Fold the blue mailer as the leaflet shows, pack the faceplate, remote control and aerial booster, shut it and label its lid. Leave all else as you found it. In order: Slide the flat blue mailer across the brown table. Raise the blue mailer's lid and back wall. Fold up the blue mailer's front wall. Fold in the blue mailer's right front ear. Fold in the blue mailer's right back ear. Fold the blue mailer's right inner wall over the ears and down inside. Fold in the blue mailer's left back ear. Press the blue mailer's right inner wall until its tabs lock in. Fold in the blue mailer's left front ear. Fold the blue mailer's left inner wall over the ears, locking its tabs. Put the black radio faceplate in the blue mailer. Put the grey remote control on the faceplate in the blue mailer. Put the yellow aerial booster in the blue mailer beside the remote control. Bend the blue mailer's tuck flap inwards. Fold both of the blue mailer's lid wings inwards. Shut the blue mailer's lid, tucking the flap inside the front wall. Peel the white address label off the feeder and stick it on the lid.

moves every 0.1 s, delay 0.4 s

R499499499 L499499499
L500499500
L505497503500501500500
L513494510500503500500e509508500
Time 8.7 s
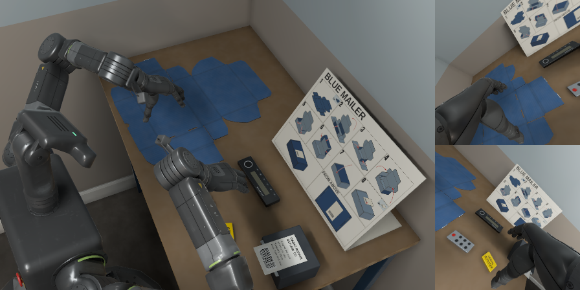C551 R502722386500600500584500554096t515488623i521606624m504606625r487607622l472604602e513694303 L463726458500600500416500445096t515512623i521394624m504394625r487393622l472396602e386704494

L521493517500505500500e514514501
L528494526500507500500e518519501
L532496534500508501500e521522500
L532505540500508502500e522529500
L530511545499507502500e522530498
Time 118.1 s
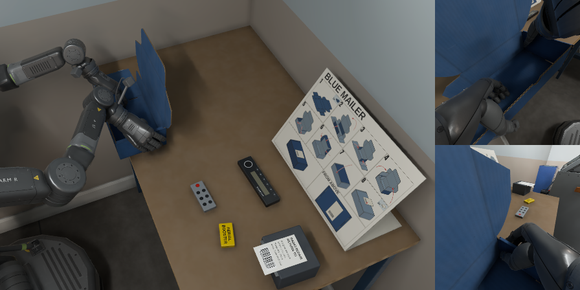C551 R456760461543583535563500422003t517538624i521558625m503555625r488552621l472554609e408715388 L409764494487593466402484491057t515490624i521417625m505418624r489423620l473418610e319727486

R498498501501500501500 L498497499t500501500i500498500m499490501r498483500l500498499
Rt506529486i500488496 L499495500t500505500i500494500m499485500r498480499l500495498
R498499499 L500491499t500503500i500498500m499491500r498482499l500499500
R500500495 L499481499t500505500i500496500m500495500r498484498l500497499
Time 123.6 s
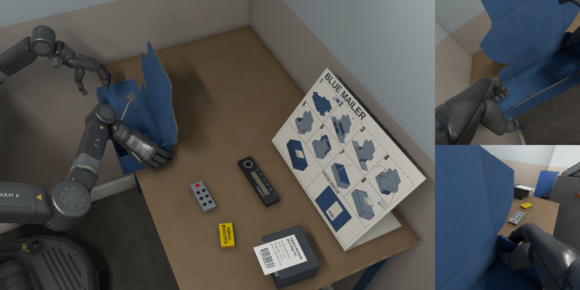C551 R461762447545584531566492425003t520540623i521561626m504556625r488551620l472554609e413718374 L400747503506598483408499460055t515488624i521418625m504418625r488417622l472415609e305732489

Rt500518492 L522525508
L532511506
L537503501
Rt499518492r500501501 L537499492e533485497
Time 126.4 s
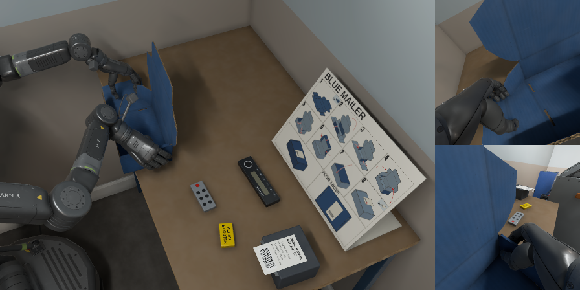C551 R461762446545584530565492424003t520541623i521562627m504556625r487551621l472554609e413718373 L420763512510597478408500460055t515489625i519419625m504418625r488417622l472415609e317725490

L510499477i501494500m500497500
Rt496516493 L509499480t500505500i500493499m500495500r500495500l500496498
L508499481i500494499
L508498483t500505500i499493499m500494500r500495500l500494498
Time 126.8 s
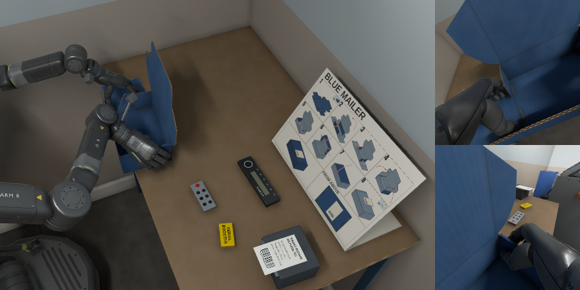C551 R461762446545584530565492425003t520541623i521562627m504556625r487550621l472554609e413718374 L422764500509597477408499461065t515493625i522413626m504413625r488413622l472411609e318727487

L506498486t500504500
L504499489t500505500i499494499m500495500r500495500l499493497
L503499492
L502499494t500503500i500496500m500497500r500497500l500496498
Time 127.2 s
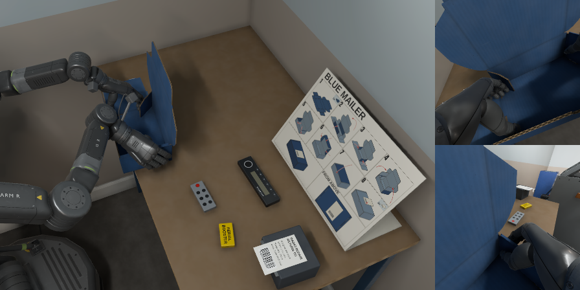C551 R461762446545584530565492425003t520541623i521562627m504556625r487550621l472554609e413718374 L426764492509597477408499461076t515498625i522405625m504408625r488408622l473409609e322728483

L502499496r500498500
L500499499i501500501r500499500
L497499504i501502501
L491499514t500497500i500506501m500503500r500503500l499499500
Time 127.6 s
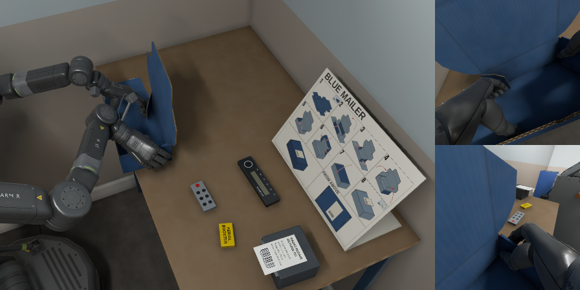C551 R461762446545584531565492425003t519541623i521562627m504556625r487550621l472554609e413718374 L428764487509597477408499461088t515504625i521399624m504403625r488402622l472404607e324728481

L484498529t501493501m500502500
L479497542t501485502i499507501m500504500r500503500l499500500e483494522
L477496549499499500500t501474500i500512501m500507500
L480493544499497500500m500507500r500503500l500502501
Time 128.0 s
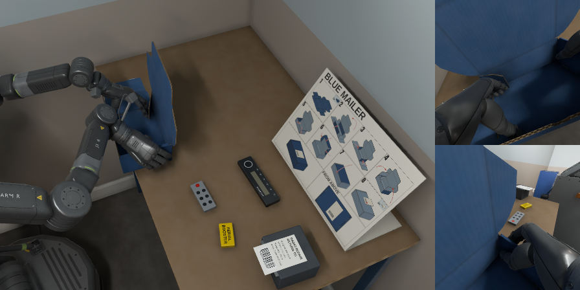C551 R461762446545584531565492425003t519541623i521562627m504556625r487550621l472554609e413718374 L428764487509597477408499461090t515505625i522399626m504401625r488401622l473403606e323728481

L484489533498493499500t501479497i500512500m500508500
L489484520496489499500t499516499i500494498m500501500r500504500l500501500
L493481509495485499500t499515499i500500498m500505500r500509500l501507502
Rt495516493 L496478503494483498500t499517500i500497499m500501500r500506500
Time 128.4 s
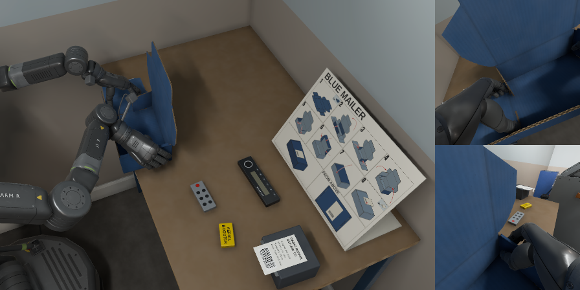C551 R461762446545584531565492425003t519541623i521562626m504556625r487550621l472554609e413718374 L421763501509597477408499460067t516490626i521408627m504406625r488404622l472403606e318727488

L496477500494482498500r500503500l500502501
L496478500494482498500t500499500i500501500m499500500r500502500l499500499
L498480499494482499500t500493500i500504500m500502500l499499499
L500484498494483499500t500500499i500501500l499499500
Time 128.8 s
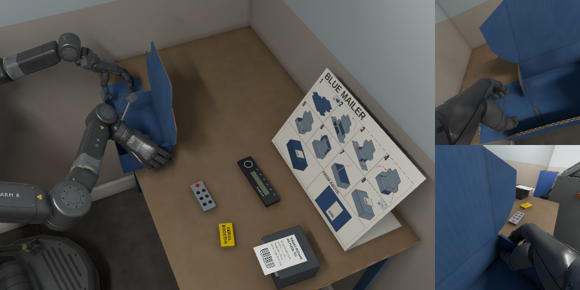C551 R461762447545584531565492425003t519541623i521562626m504556625r487550621l472554609e413718374 L416758511514596474415498448060t515488625i521412626m504412625r488409622l473408608e314726491

L502488496494482498500t500498500i500501500r500503500l500501500
L503493495494481498500t501490499i500506500m500504500r500504500l500505500
L505496493494481498500t500497500i500504500l500504500e509503490
L507497493494481498500t500493500i500504500r500504500l500504500e508499497
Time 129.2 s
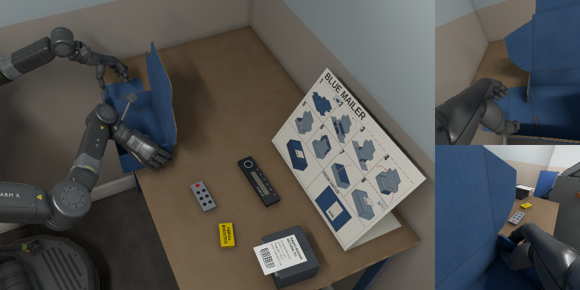C551 R461762447545584531565492425003t519541623i521562626m504556625r487550621l472554609e413718374 L415749511524593470430495428060t515490625i521415625m504414625r488414622l473413609e314727490

L507498492494481498500t500502500r500502500l500501500e507496501
L507498493494481498500t499500500r500504500l500504500e507495501
L507497492493481498500t500493499i500505499m500503499e508493502
L507498492493481498500t500499500i500502500m500502500r500501500l500500499e509491504
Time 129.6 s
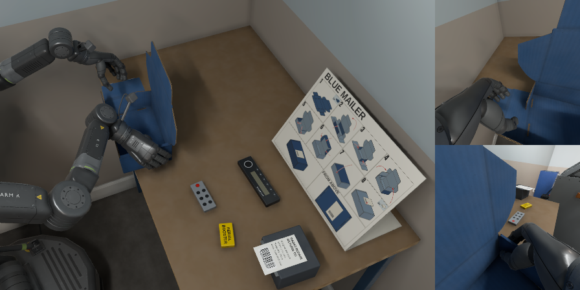C551 R461762447545584531565492425003t519541623i521561626m504556625r487550621l472554609e413718374 L418746509535589470454489412050t515484624i521420626m504418625r488418622l472417609e317729485

L506498492493481498500t500499500i500503500m500505500r500503500l500502500e509491504
L506498493494481498500t500499500i500503500r500504500l500504500e512494497
L507498492494481498500t500498500m500505500r500504500e515498489
L506498492494483498500t500501500i500501500m500501500r500503500l500503500
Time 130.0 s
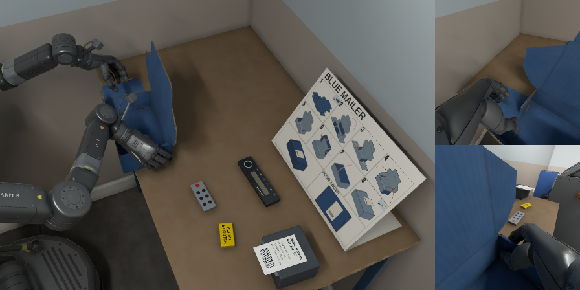C551 R461762447545584531565492425003t519541623i521561626m504556625r487550621l472554609e413718374 L421745506546585473478481404044t515480624i521423625m504420625r488422622l472421609e320727486

L505499493495486499500t501493499i500504500m500502500l500502500
L503499496497491499500t500500501i500501500
Lt500495500i500503500m500502500
L499499500t501486497i500508498m500505499
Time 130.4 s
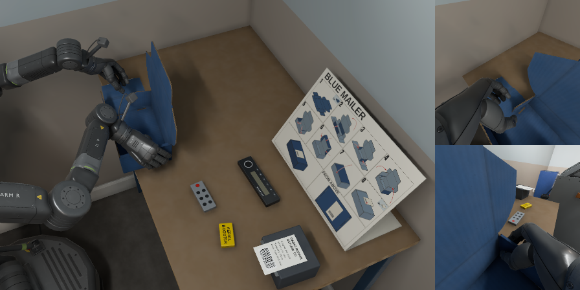C551 R461762447545584531565492425003t519541623i521561626m504556625r487550621l472554609e413718374 L424745504553582478500474403039t515480624i521426625m504425625r488425622l472424609e324725485

L499499500500500500500t500501500i501500500m500501500
Li500497501
Lt499508502i500496501m500499501r500501500
L503504500501502501500
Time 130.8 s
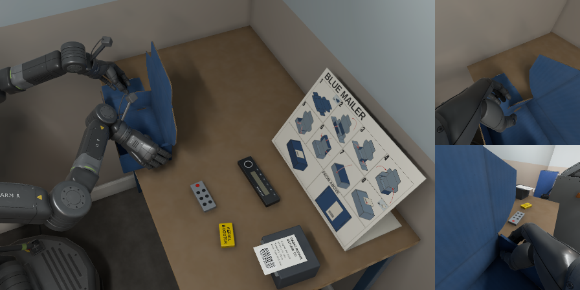C551 R461762447545584531565492425003t519541623i521561626m504556625r487550621l472554609e413718374 L426745503558580482514469406033t515476624i521429625m504427625r488427622l472425609e327725481

L507510500502503501500t500499500i500502500m500502500r500502500l500502500
L510518500502503501500t500496499i500502500m500501500
Rt494517493r501498499 L512524499502503500500t500497500i500501500m500502500r500502500
L510523499t500496500i500501500r500503500l500503500
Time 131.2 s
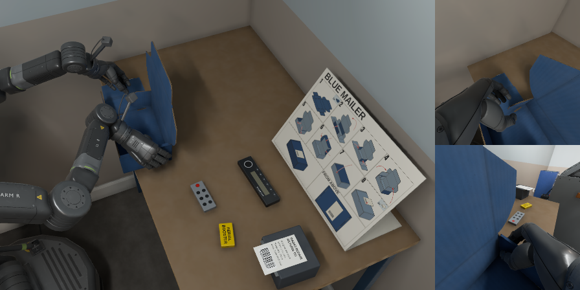C551 R461762447545584531565492425003t519540623i521561626m504556625r487550621l472554609e413718374 L426745503557580482514469406034t515478624i521429625m504428625r488428622l472426609e327725481

L506518499501501500500t501488497i500506499m500504499
L502509500t500499500i500501500m500501500
Lt500492498i500505499m500503499
Lt499506501i500499500m500500501
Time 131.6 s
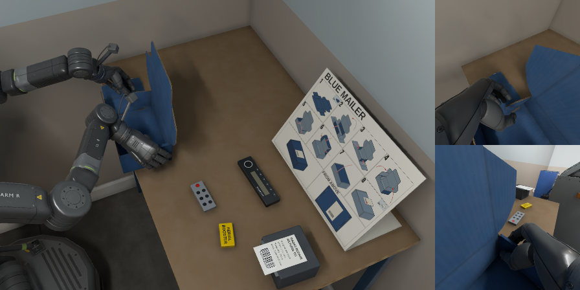C551 R461762447545584531565492425003t519540623i521561626m504556625r487550621l472554609e413718374 L430752503556581482510472405030t515475624i521430625m504429625r488429622l472427609e329725480

Lt500502501i500500501m500502500r500502500l500503500
Lt500502501i500499500m500499500r500503500
Lt501492498i500504499m500502499
Lt500499500i500501500m500501500
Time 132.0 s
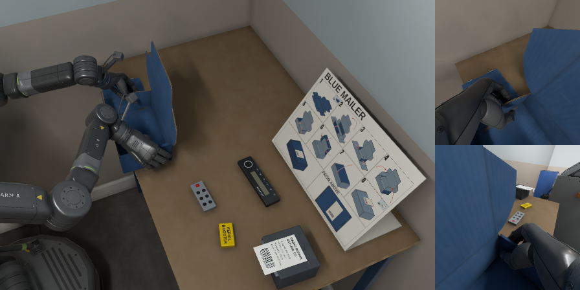C551 R461762447545584531565492425003t519540623i521561626m504556625r488550621l472554609e413718374 L432757503555581482509472404019t515468623i521435625m504433625r488432622l472430609e330725478

Lt500493498i500504499m500503499r500503500l500503500
Lt499502502i500501501m500503501
L500499499t500497500i500502500m500501500
Lt502485495i500508498m500504499
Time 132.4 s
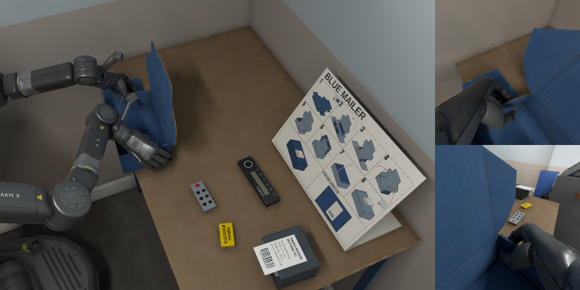C551 R461762447545584531565492425003t519540623i521561626m504556625r488550621l472554609e413718374 L432757503555581482509472404017t516467623i521436624m504434625r488435622l472433609e330725478

Lt500499500i500501500m500501500
L499499500t499504502m500501501r500502500l501503500
Lt499506502i500498501m500499501r500504500l501504500
Lt501489496i500507498m500504499r500502500l500502500
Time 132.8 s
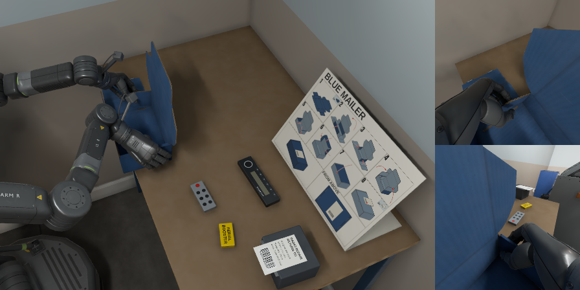C551 R461762447545584531565492425003t519540623i521561626m504556625r488550621l472554609e413718374 L432757503555581482509472404015t515466624i521437625m504436625r488437622l472435609e330725478

Lt503477490i499513496m500507497
Lt500502501i500502500m500504500r500502500l500502500
Lt500503501m500500501r500504500l500503500
L499499499t501489496i500507497m500503499
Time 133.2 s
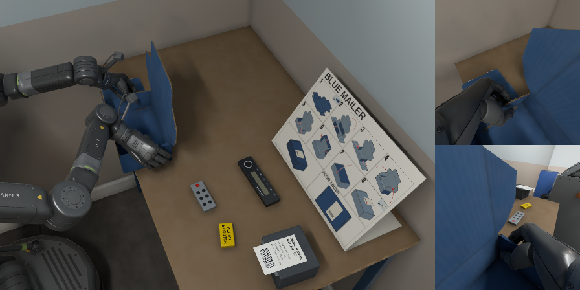C551 R461762447545584531565492425003t519540623i521561626m504556625r488550621l472554609e413718374 L432757503555581482509472404011t515464624i521439625m504437625r488440622l473438609e330725478

Lt503474487i499514494m500506496
Lt504473486i499514494m500507496r500505498
L500499499i499514494r500507497
Lt504473485i500516493m501507497l500502500
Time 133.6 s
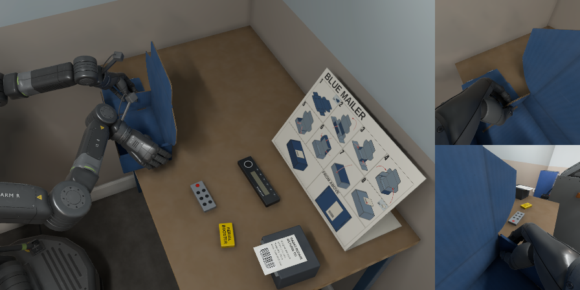C551 R461762447545584531565492425003t519540623i521561626m504556625r488550621l472554609e413718374 L432757503555581482509472404003t516460623i521442625m504441625r488442622l472441609e330725478

L499501499m501508497r501506498
L498503499l500502500
L498506499i498516493
Rr500499500 L497509499
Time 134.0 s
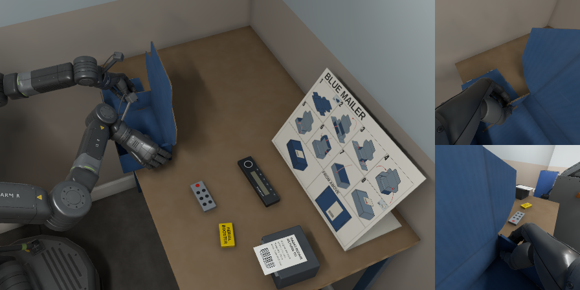C551 R461762447545584531565492425003t519540623i521561626m504556625r488550621l472554609e413718374 L432757503555581482509473404000t515457622i520444624m504442624r487443622l472441609e330725478

L497512498
L497514498
L498513499
L499512499
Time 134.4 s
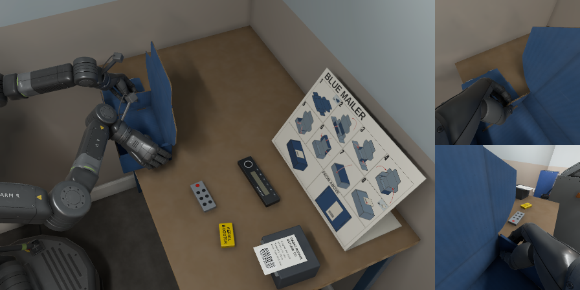C551 R461762447545584531565492425003t519540623i521561626m504556625r488550621l472554609e413718374 L432757502556581483509473404000t516457622i521444624m504443624r488445621l472443609e330726478

Lt504471484i500514494
hold
hold
R499502500497500499500t494516493i500490497r500498499
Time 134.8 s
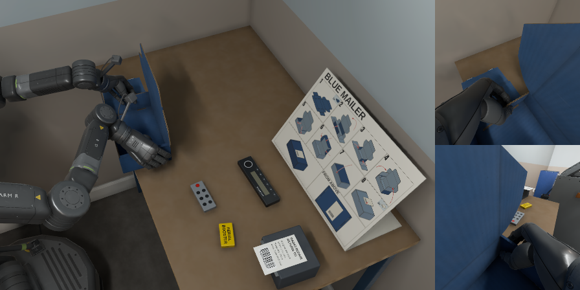C551 R461762446545584531565492425003t519540623i521561626m504556625r488550621l472554609e413718374 L431759502557581483509474404000t515458622i519445623m504444624r488445621l472444609e328727477

R498502500493501497500t494515493
R498502501489501494500t494514494i500491497m500495498
R498502501486501492500t494513494r500499500e495496520
R498503501485501490500
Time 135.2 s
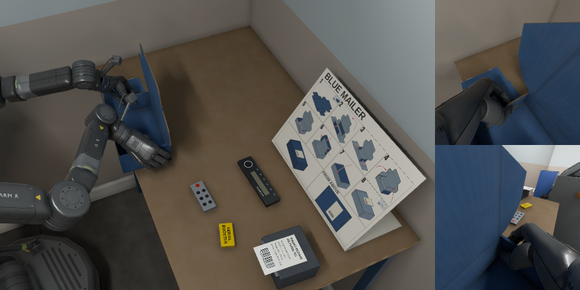C551 R461762446545584531565492425003t519540623i521561626m504556625r488550621l472554609e413718374 L431759502557581483509474404000t516458622i519445623m504444623r488446621l472444609e328727477

R498504500486501491500t494512495r500501500
R498507500489501492500i500492498m500497499
R499509500492501493500t494513495m500498499
R499510500495502494500
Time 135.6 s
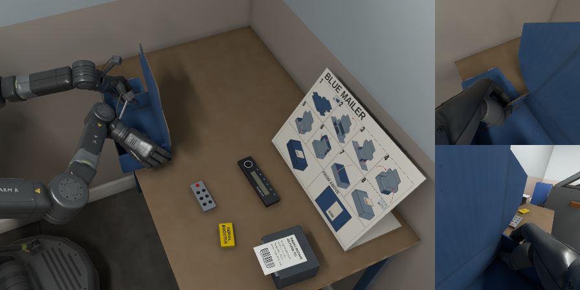C551 R460762447552583519563478426003t519541623i521562626m504556625r488549621l472554609e411717380 L431759502557581483509474404000t516458622i519445623m504444623r488446621l472444609e329727477

R499511500497502495500
Rt497511496i500489496
hold
hold
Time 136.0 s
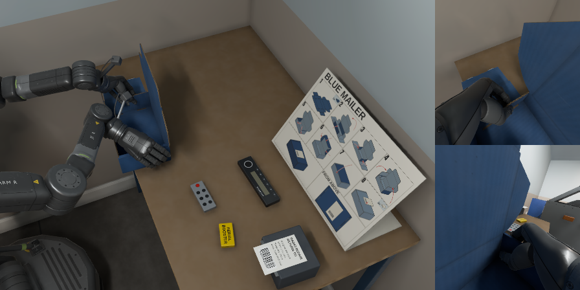C551 R460762446559581508562462431004t519539623i521561626m504554625r488550621l471554609e409716384 L431759502557581483509474404000t516458622i519445623m504444623r488446621l472444609e329727477

R499508500t498520492i499484495m500496498r500499500 L499509500
R499506500t499531484i499478491m500493496r501497499 L499507500
R499503500t500532483i499477490m500492496 L498505499
R499501500t499533483i498476490l501499500 L496502498498499502500e498500503
R498500501501500494500t497533482m501495498 L494502497499498501500
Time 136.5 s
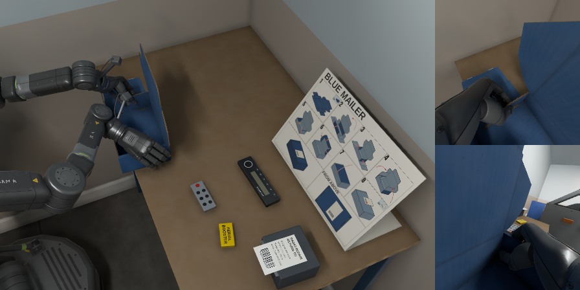C551 R460762446559581506562460433004t521539623i521561626m504553624r488550621l471554609e409716385 L431759502557581483509474404000t516458622i519445623m504444623r488446621l472444609e329727477

R497500500501498494500m501497499r500499500 L491503496499497501500
R496501499500497495500 L489504495499497501500
R496502498500497495500t497525488i493480492m500497499 L489505495499497501500i501516494m500507497r500502499
Rt498509497i497494498m500499499 L492505496
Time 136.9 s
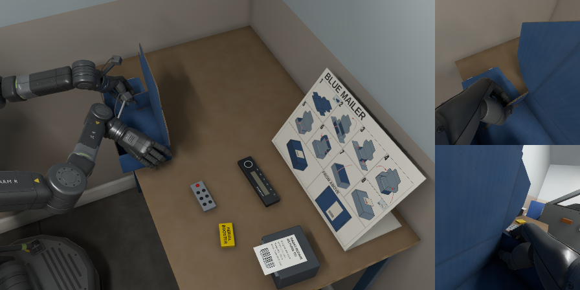C551 R460762446558581505562460432001t525539624i528560626m504549623r489548620l472554609e409716385 L431759502556581483510473404000t516458622i519445623m504444624r488446621l472444609e328727478

Rt500499500i501501500m500500499r500501500l500501500 L494505497499499501500
Rt501499500i503502500m500501499r500502500l500502500
Rt501499500i502502500m500502500r500503500l500503500
Rt501500499i502502500r500503500l500503500
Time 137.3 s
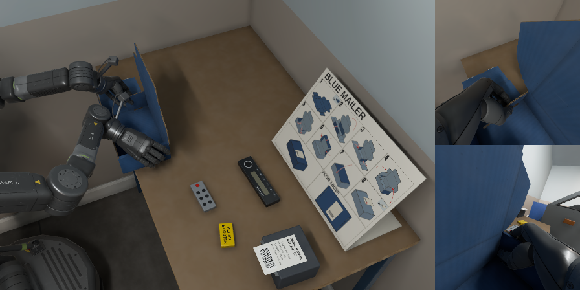C551 R459762446559580507564459435001t524539623i525560626m504550623r489547620l472553609e410717383 L428759501557581486514473405000t516458622i519445623m504444624r488447621l472444609e326729477

Rt500499499i502503499m500503500r500504500l500503500 Lt503474486i501514494m501506497r500501500
Rt496497500i499502499m500507501r500509501l500507500 Lt502481491i501510496m501504498r500500501
Rt492496500i497500499m500508501r499510501l500507500 Lt501485494i501508497m500503499r500499501
Rt492497501i496498500m500506502r499509501l501506500 Lt500488496i501506498m500502499
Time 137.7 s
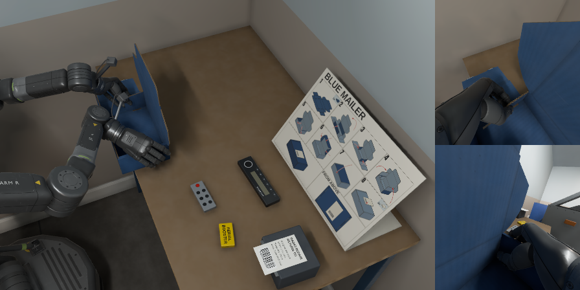C551 R459762446560580508564458435007t524535624i526563627m504552623r489549620l472555609e410717383 L427759500557581486515473405000t516458622i519445624m504444624r488447620l472444609e326729477

Rt493495500i497500500m500506501r499508501l501506500 Lt500492497i500504498m500501499
Rt495496500i497501500 L498503498t500497499i500502500m500501500r500501500
Rt496497500 Lt500500499i499500500m500499500r500500499l500499500
Rt499499501 L498503498499500501500t499501499i499499500m500499500r500499500l500498500
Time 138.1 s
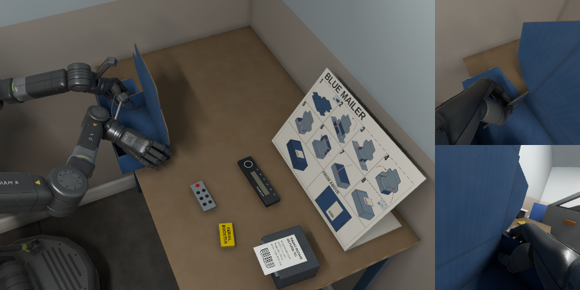C551 R459762446560579508563458435014t521532624i526565626m504558624r488557621l471561609e410717383 L427759500557581486515473405000t516458622i520444624m504444624r488447621l472444609e326729477

Rt501498500i499503500m500504500r500503500l500503500 Lt499499500i499500500r500499500l500499500
Lt499500500i500499500m500499500r500498500l500499500
Rt501499500i500502500 Lt500502500i500497500m500497500r500496500l500497500
Lt500503499
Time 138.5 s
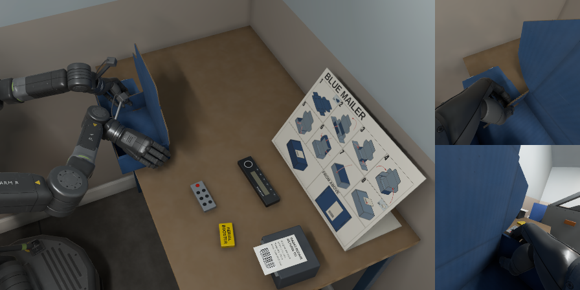C551 R460762446560579507563458435022t514527624i521565626m504564625r487565622l472567609e410717383 L427759500557581486515473405002t517460623i520443624m504443624r488447621l472443609e326729477

hold
Lt500501500
R498503499501500498500t500498500i500502500m500502501r500503500l501503500 Lt499505501i500497500m500497500r500495500l500495500
R496497498503501500500 Lt499506502i501495501m500496501r500493500l500493500
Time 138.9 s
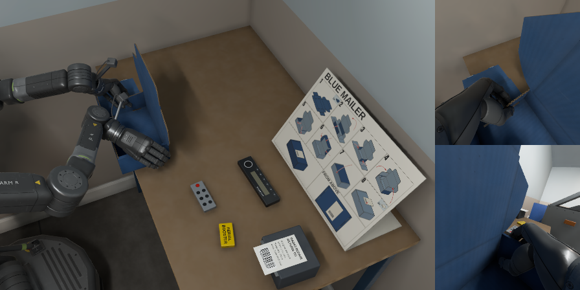C551 R459762446560579507563458435027t515526624i521567626m504568625r487568622l472569609e410717383 L427760500556581485515472405004t517461623i520441624m504442624r488444621l472441609e326730477

R494490496505502503500i500502500m500502500 L500498500t499507502i501494501m500495501r500493500l500493500
R492478494508505507500t500497500i500503500m500503500r500502500l500503500e510493489 L498493500t499507501i501495501m500495501r500494501l500494500
R490468493511506511500t500498500i500502500m500502500l500502500e513490487 L496486500i501498500l500497500
R489464494512505513500t500496500i500504500m500503500r500503500l500503500e512490487 L494477501t500506500i500496500m500495500r500495500l500495500
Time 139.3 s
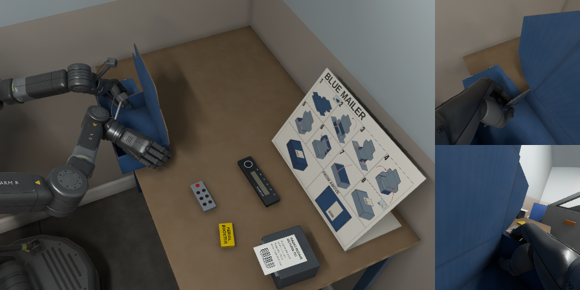C551 R459762446560579508563458435027t515526625i521568626m504568625r487568622l472570609e410717383 L427760500556581485515472405010t516464622i519439624m504439624r488441621l472438609e326730477

R489468494510503513500t501498500i500502500r500502500e510492488 L493471502t500503500i500499500m500498500r500498500l501498500
R491476497505498510500t501497500i500503500m500503500r500503500l500503500 L493470503501502500500t500506500i500495500m500495500r500495500l501495500
R492485500500491507500 L493474503502505501500t500503500i500498500m500498500r500497500l500498500
R494492502496485504500t500498500i500502500m500502500r500502500l500502500 L494482503503510503500t500505500i500495500m500495500r500495500l500496500
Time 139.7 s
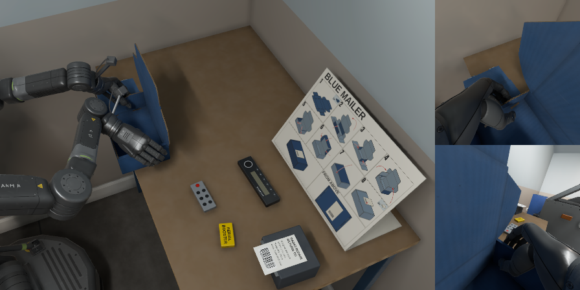C551 R456753444551585514563475427034t514522625i521571626m504571626r487572622l473574609e415714377 L426757500556581485515472405025t515473624i521433625m504433625r488432622l472430609e325729478

R495495503495482502500t500498500r500502500 L495491501505514504500t500503500i500498500m500498500r500498500l500498500
R495498503494481501500t500498500i500502500m500502500l500502500 L496496501506517504500t500504500i500497500m500496500r500497500l500497500
R494498503494481501500t500498500r500502500 L496498501507518504500i500498500r500498500l500498500
R494498504494480501500l500502500 L496498501507519504500t500503500i500497500m500497500r500497500l500497500
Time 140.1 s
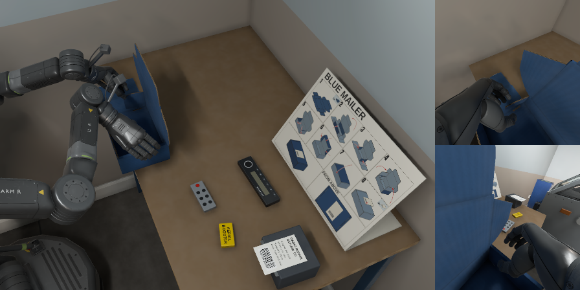C551 R452745444539590521568487428040t515520624i521574626m504574625r487575622l473577609e417712374 L424747501555582485512474404034t515478624i521428625m504428625r487428622l473426609e325727481

R495498504494480500500t500498500i500502500m500502500r500502500l500502500 L496499500507519504500i500497500m500498500l500497500e492493515
R495498504494481500500 L496499500507518504500t500502500m500498500r500498500
R495498504494481501500t500498500i500502500m500502500e508489489 L496499500507518505500t500503500i500497500m500498500r500497500l500498500
R495498503494481501500r500501500l500501500 L497499500507518505500i500498500m500498500l500498500
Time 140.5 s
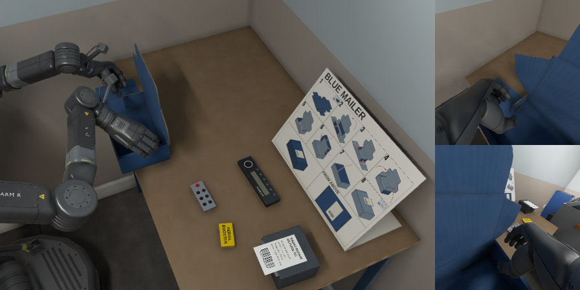C551 R450744445530593523586484452044t515517624i521576626m504577626r487577622l473579609e421709368 L422745501545587480489483402042t515482624i521425625m504424625r487424622l472422609e321725487

R495497503494481501500t500498500i500501500m500501500r500502500l500502500 L497499501507519504500t500502500i500498500m500498500r500497500l500498500
R494498504494481501500i500501500 L496499500507519504500t500502500m500498500l500498500
R494498504494481501500t500498500i500502500m500501500 L496499500507518504500t500502500i500498500m500498500r500498500l500498500
R495498504494480501500m500501500l500501500 L496499499507518504500i500498500m500498500l500498500
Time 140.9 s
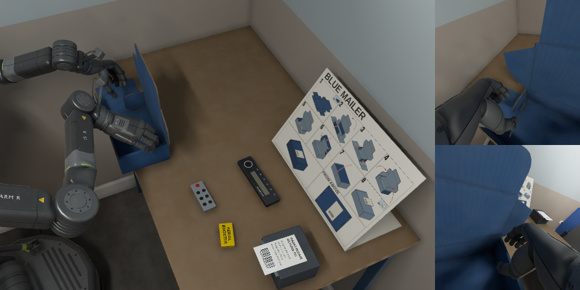C551 R448744447523595522596481479048t515516624i521578626m504579626r487579622l472581609e424706363 L420745502533592478465491407048t515485624i521421625m504422625r487421622l472419610e319722492

R495497504494480501500m500502500r500501500l500501500 L496499500507518505500t500502500i500497500m500498500r500498500l500498500
R495498504494481501500t500499500l500501500 L496499500507519505500m500498500
R494498504494481501500t500498500i500502500m500502500r500502500l500502500e505488493 L496499500507519504500t501503500i500498500m500498500r500498500l500498500
R494498504494481501500 L496499500507518504500m500498500r500498500
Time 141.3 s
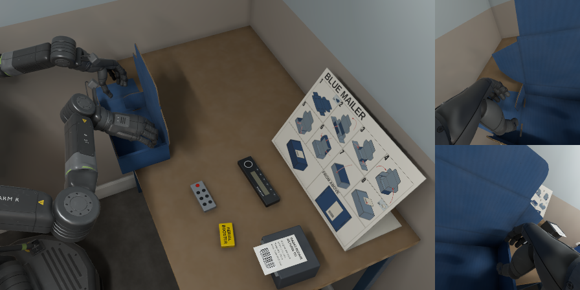C551 R445743449516597519598482507051t515514624i521580626m504580626r487580622l472582609e425703359 L419745502522596480442497418053t515487624i521420625m504419625r487419622l472416610e316720496

R494497505494481501500t500498500m500502500r500502500 L496499499507518504500t500502500i500498500m500498500r500498500l500498500
R495498504494481501500m500501500 L496499499507518504500t500502500i500498500m500498500r500498500
R495499504495481501500t500498500i500502500m500502500r500502500l500502500 L496499500506516504500
R495502504495481501500 L497499499504511503500
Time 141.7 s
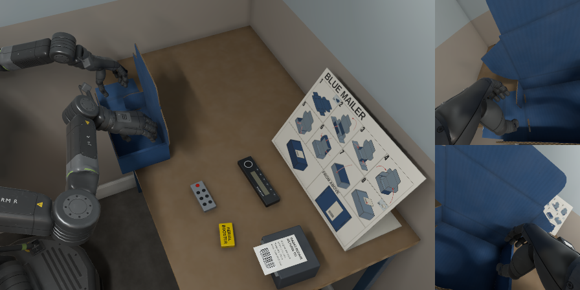C551 R444743450511598514594485532054t515513624i521581626m504581626r487581622l472584609e427700356 L417746502512598485425499434057t515489624i521417625m504417625r487417622l472414610e315717499

R495504505496480501500t500498500i500502500m500502500r500502500l500502500 L498499499502506502500
R496506505496480501500
R497508504497480500500t500498500i500502500m500502500r500503500l500502500 L499499500500501500500
R497509504497480500500e502494500
